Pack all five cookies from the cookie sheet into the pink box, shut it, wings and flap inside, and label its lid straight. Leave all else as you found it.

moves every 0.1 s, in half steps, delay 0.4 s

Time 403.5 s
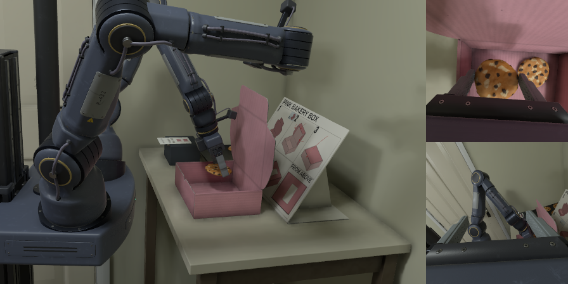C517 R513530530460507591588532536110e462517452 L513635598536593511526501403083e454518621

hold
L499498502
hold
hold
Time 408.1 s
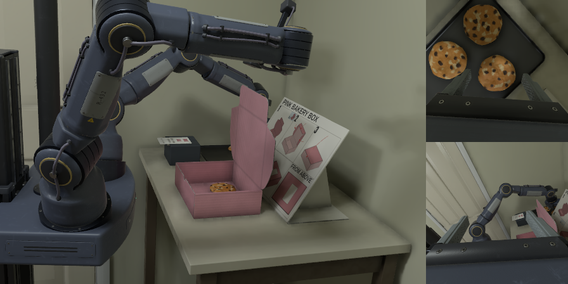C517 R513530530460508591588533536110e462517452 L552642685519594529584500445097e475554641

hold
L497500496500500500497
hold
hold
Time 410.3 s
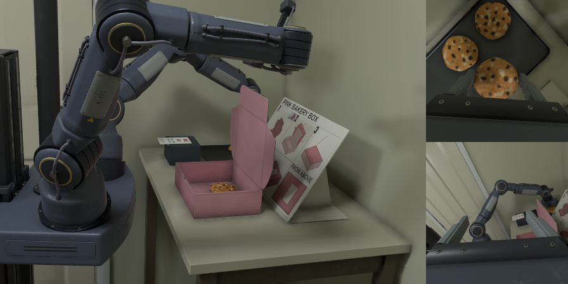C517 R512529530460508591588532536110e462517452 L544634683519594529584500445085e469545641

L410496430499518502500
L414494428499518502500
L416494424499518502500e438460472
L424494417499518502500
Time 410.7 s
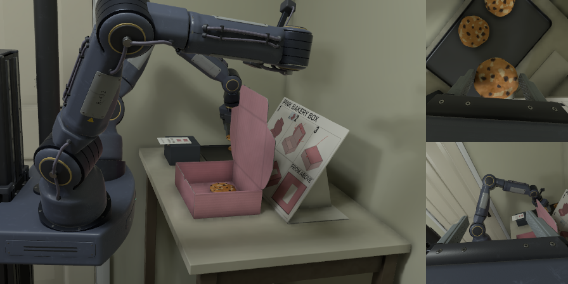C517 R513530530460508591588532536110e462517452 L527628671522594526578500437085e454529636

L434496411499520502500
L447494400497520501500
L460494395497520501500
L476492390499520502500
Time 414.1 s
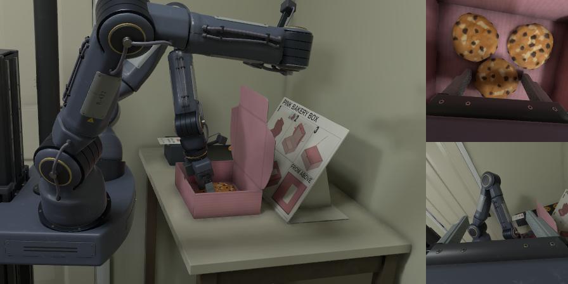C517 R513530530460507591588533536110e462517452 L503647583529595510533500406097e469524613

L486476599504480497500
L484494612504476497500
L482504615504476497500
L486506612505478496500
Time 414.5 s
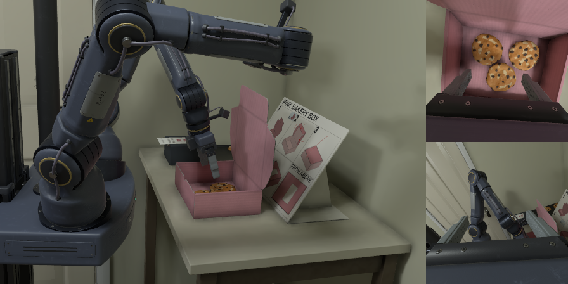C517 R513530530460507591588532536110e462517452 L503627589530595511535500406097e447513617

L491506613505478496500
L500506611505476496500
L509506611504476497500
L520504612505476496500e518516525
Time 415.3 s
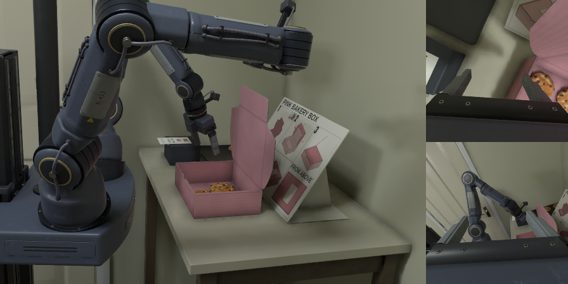C517 R513530530460507591588532536110e462517452 L500627634528593524562501422097e434512621

L551502597504478497500
L553500598505478496500
L553500598505478496500
L551502597505478496500
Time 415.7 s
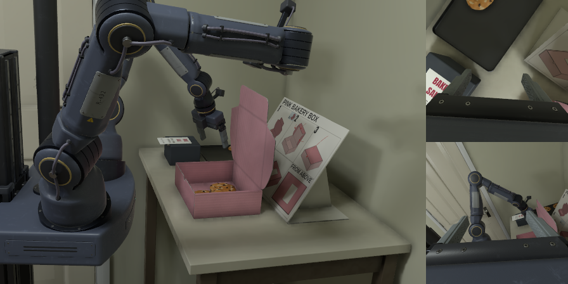C517 R513530530460508591588532536110e462517452 L508628656526591531574501433097e440516627

L552502595505478496500e544554537
L552500595505478496500
L541500573503484495500
L520498535502492496500
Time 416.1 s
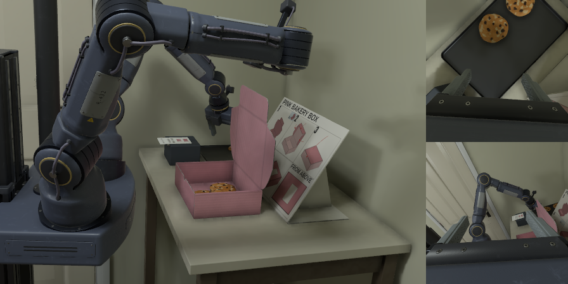C517 R513530530460508591588532536110e462517452 L518628677523590537584501446097e450524634

hold
hold
hold
hold
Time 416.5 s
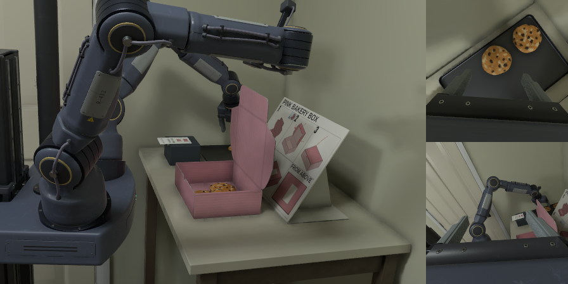C517 R513530530460508591588533536110e462517452 L528629696519589542591500459097e458535641

hold
L499498497
hold
hold
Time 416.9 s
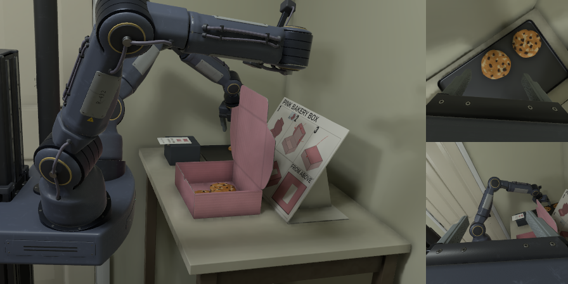C517 R513530530460508591588532536110e462517452 L529629697519589542592499460097e458536641

hold
L503514508500498500500
L507530517
L511550531499496502500
L513558536502494501500
L510560532502494501500
L508552524
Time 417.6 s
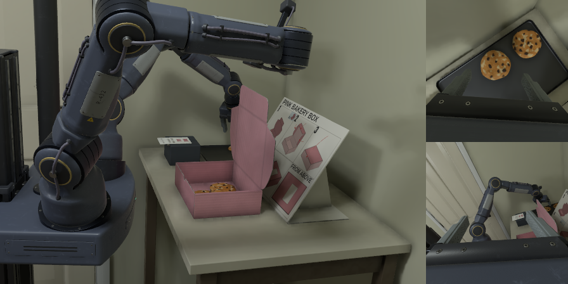C517 R513530530460508591588532536110e462517452 L530631698519589542592500460097e459536641

L504538514500498500500
L500528504
L498512499
L499504497
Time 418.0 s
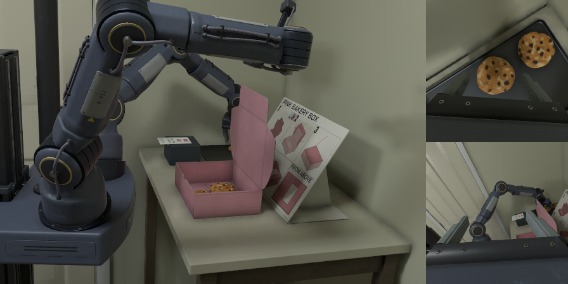C517 R513530530460508591588533536110e462517452 L532643705516589543593501464097e465547645

hold
hold
L499502497500500500497
hold
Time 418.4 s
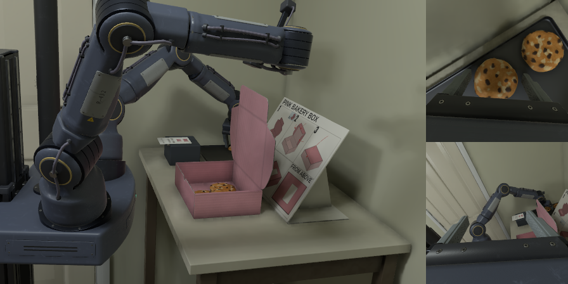C517 R513530530460508591588532536110e462517452 L533648706516589543593500464097e468552646

hold
L496500498500500500497
hold
L496500498499500502497
hold
L499500497500500500497
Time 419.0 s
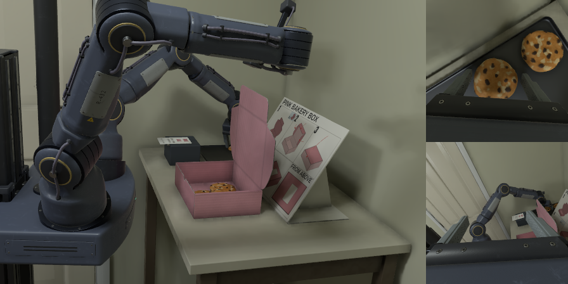C517 R513530530460508591588532536110e462517452 L533648706517589543593500464093e468552646

hold
L498500499500500500497
hold
hold
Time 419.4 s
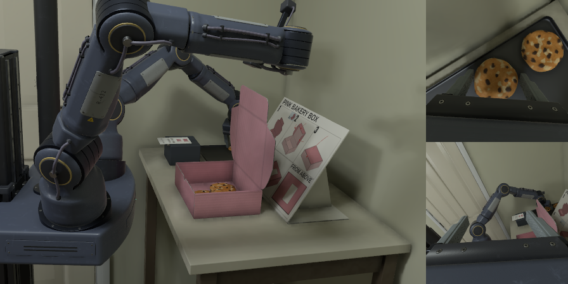C517 R513530530460508591588532536110e462517452 L533648706516589543593500464088e468552646

L496496495
L482468479
L469436461
L459414449e457416470
L455420440500502500500e451420469
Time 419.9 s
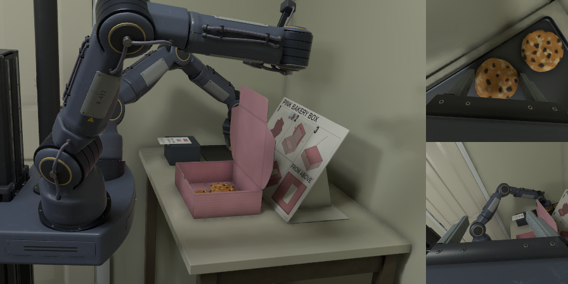C517 R513530530460508591588532536110e462517452 L533648706517589543593500464084e468552646

L453436430499510502500
L452450416499518502500
L448470405499524502500
L448484398499528502500
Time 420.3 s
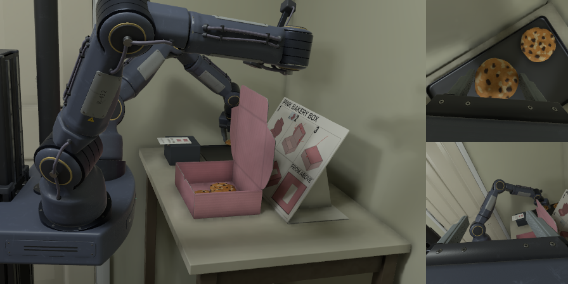C517 R513530530460508591588532536110e462517452 L528638699517589543593500464084e462540642

L447492395498530504500
L450494397498528504500
L455494393499530502500
L460494391497530501500
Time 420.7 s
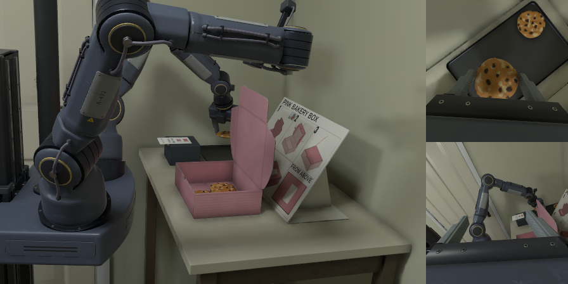C517 R513530530460507591587532536110e462517452 L518628683521589541589500454084e451525634

L467494386497530501500
L476494383498532504500
L487494383498532504500
L497496385499530502500
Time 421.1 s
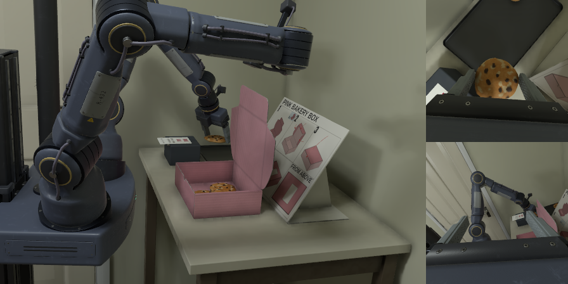C517 R513530530460507591588532536110e462517452 L508626661528589535577502436084e441516626

L507496384497530501500
L513496385497530501500e513502498
L519494383497530501500
L519494381499530502500
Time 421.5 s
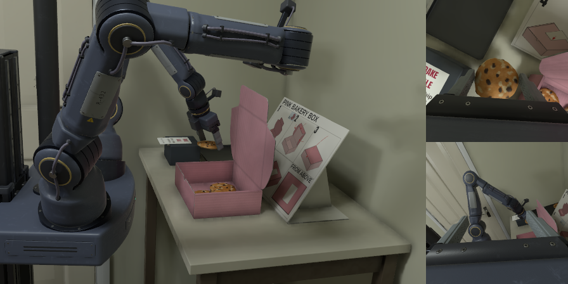C517 R513530530460507591588532536110e462517452 L504625638533590528561502421084e435511620

L521494382499530502500
L521496387498530504500
L524502386496532503500
L527514392497530501500
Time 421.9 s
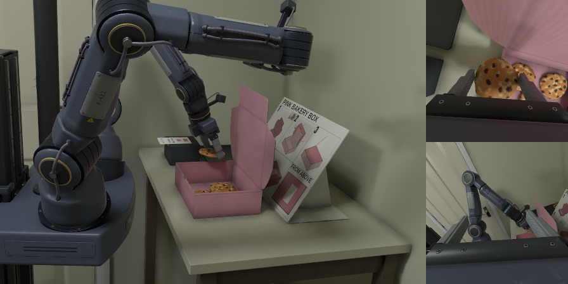C517 R513530530460507591588533536110e462517452 L507625614538591519543501410084e437511619

L533536416498520499500
L540556446
L541572470e596550481
L536576483
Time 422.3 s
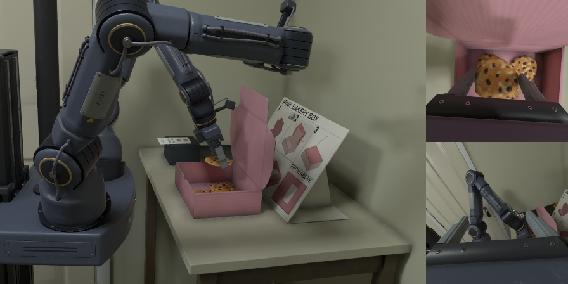C517 R513530530460507591588532536110e462517452 L512624590539592510522501402084e447513616

L523562492
L508538497
L500518500
L497504501500502500500
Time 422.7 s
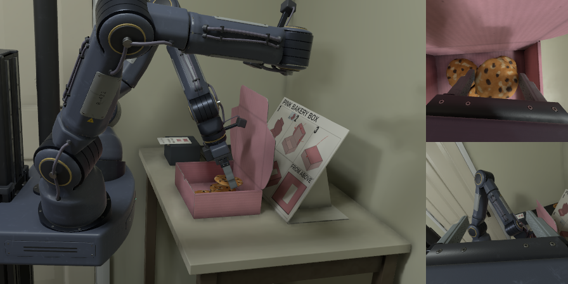C517 R513530530460507591588532536110e462517452 L520635576540592506513501401084e466520612

hold
L499498502500500500500
L499500502500498500513
hold
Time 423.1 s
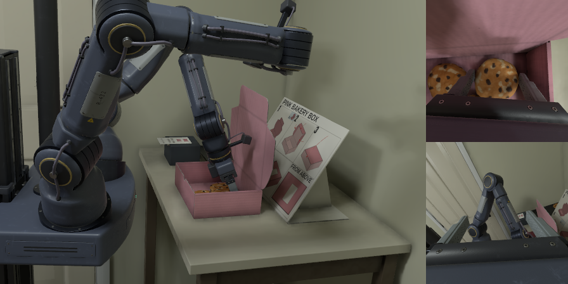C517 R513530530460507591588532536110e462517452 L523644575540592506513500401084e475527610

L497500501500500500500
L497498501
hold
hold
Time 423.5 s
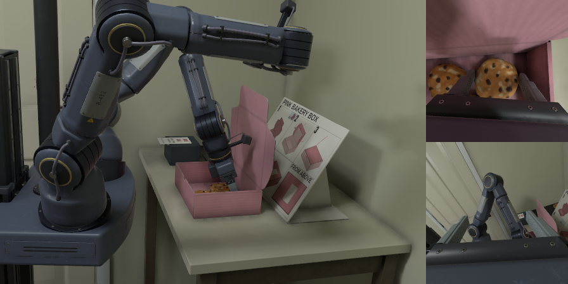C517 R513530530460507591588532536110e462517452 L524644575540592506513500401084e475527610

L495492502
L481460506
L466426514
L457410527
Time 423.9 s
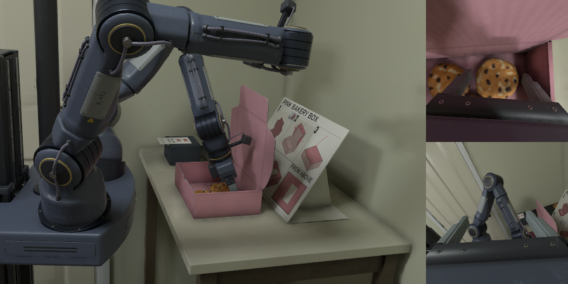C517 R513530530460507591588532536110e462517452 L523644575540592506513500401097e475527610

L453414543
L460440567501494498500
L465466592502490496500
L471490607502488496500
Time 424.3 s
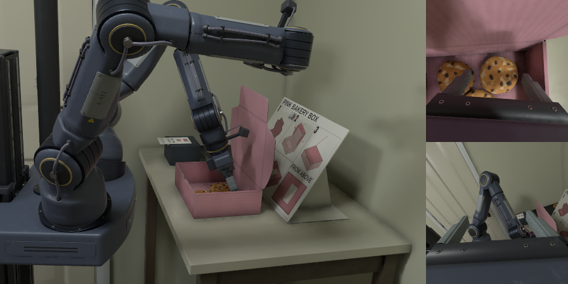C517 R513530530460507591588532536110e462517452 L520637576540592505513500401097e467521611

L473500612502488496500
L476504610502488496500
L477504612502488496500
L481504610502486496500
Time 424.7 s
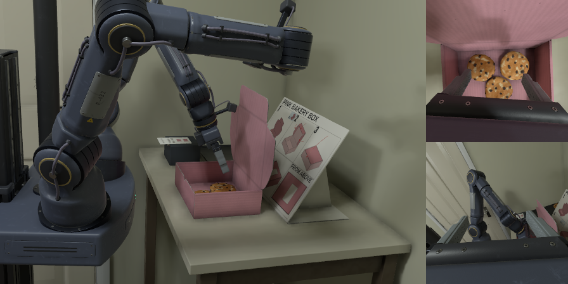C517 R513530530460507591588532536110e462517452 L512624589541591507516501401097e446513617

L486504612502486496500
L496502611502488496500
L507502612502488496500
L519504610503486495500
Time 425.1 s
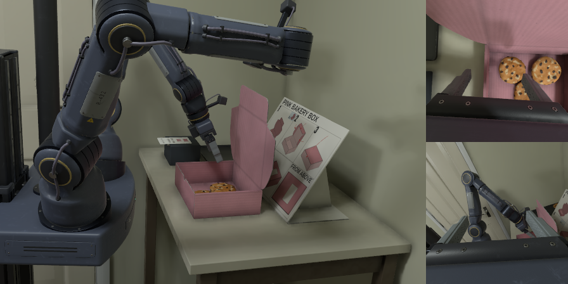C517 R513530530460507591588532536110e462517452 L507625612542590512524501403097e435511619

L532504607503486495500
L544504600502488496500
L553502596502488496500
L562502593503488495500e535542550
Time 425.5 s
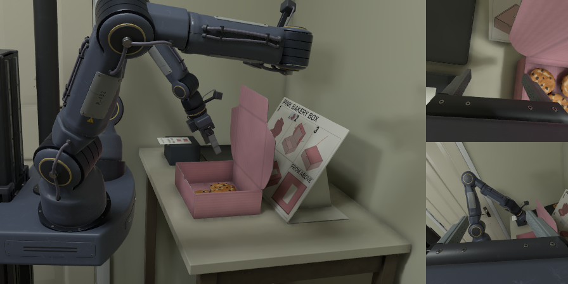C517 R513530530460507591588532536110e462517452 L506626635543589516533501406097e432512622

L565502591503488495500e537546549
L568504590502488496500e538550547
L569504588502488496500e543552543
L568504586503488495500e542556540
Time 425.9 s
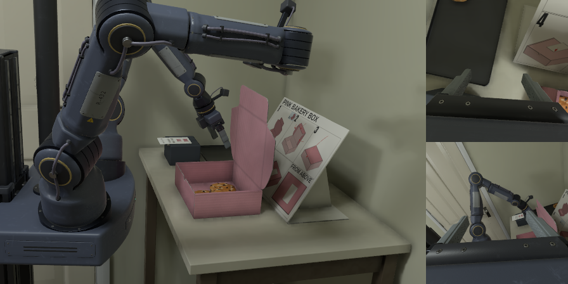C517 R513530530460508591588532536110e462517452 L514627657544587521542501409097e438517630

L567502587505488496500
L565502586505488496500
L568502586503488495500
L569502584503488495500
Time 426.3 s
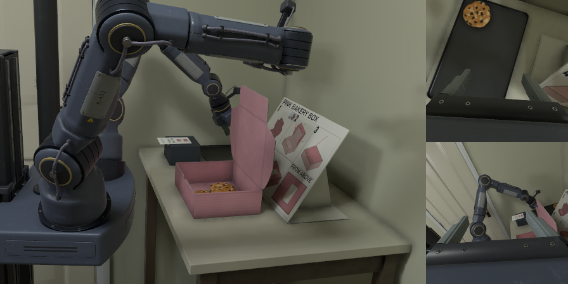C517 R513530530460508591588532536110e462517452 L528628676544586526550501413097e445528640

L563502578502490496500
L542500549502494496500
hold
hold
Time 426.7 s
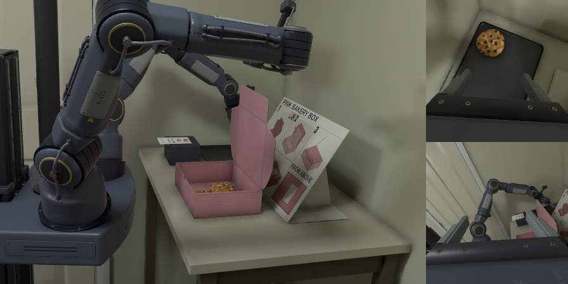C517 R513530530460508591588532536110e462517452 L542629695544584531557501418097e454541648

hold
hold
hold
L517524511
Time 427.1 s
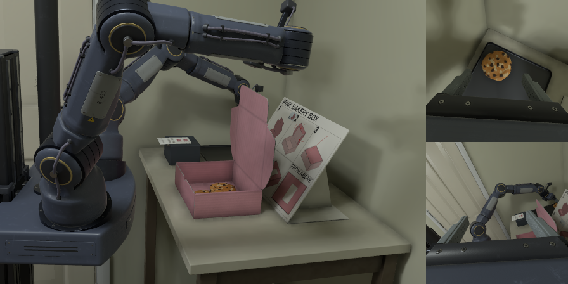C517 R513530530460508591588533536110e462517452 L551630706544583534561500421097e461552651

L536550526
L548568534
L542560531502498501500
L525544518
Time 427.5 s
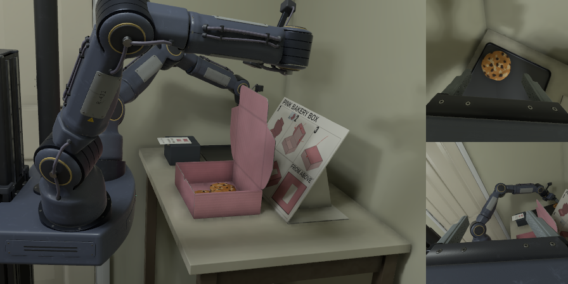C517 R513530530460508591588532536110e462517452 L551630706544583534561500421097e461552651

L510526503
L505508491501500498500
L510500481
L515496476
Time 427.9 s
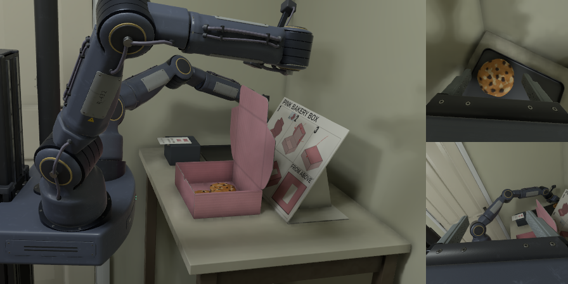C517 R513530530460508591588533536110e462517452 L559642712544583534561500421097e470570651

L514498478
L503506490
L494512503
L492510507
